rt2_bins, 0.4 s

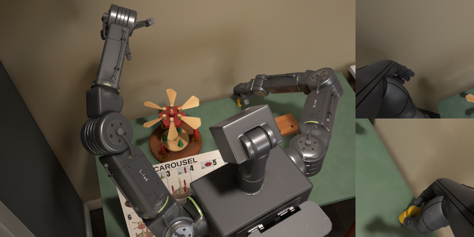R 579 -355 34, 0 0 -100, 98 18 0, 4, tips 13 27 104, 13 50 105, 5 37 58, -8 33 52, -18 33 47. L 582 100 587, 0 0 -100, -100 0 0, 81, tips 13 10 103, 18 -89 104, 3 -90 105, -11 -90 102, -24 -88 86. Base. Camera -310 340 1439, 54 -24 -80, -48 -87 -6

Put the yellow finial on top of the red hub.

0 119 143 196 128 128 126 255 128 129 127 128 128 128 128 128 126 128 128 126 128 128 127 128 128 128 128 128 128 0 128 128 128 128 128 128 128 128 128 128 128 128 128 128 128 128 128 128
